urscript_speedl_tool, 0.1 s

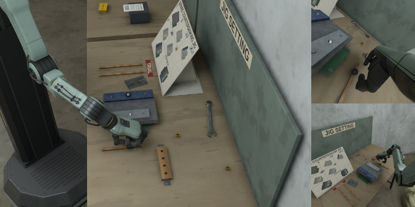R -103 1179 978, 0 100 0, 99 0 13, 20, tips 22 28 129, 23 84 130, 8 52 89, -14 48 80. Base. Camera 1223, 0 70 72, 100 0 0

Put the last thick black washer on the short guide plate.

speedl(in_tool([0.031, -0.011, 0.061, 0.00, 0.00, 0.00]), a=5)
rq_move(209)
set_thumb([0.000, 0.000, 0.000])
set_index([0.000, 0.000, 0.000])
set_middle([0.000, 0.000, 0.000])
set_ring([0.000, 0.000, 0.000])
set_base([0.000, 0.000, 0.00])
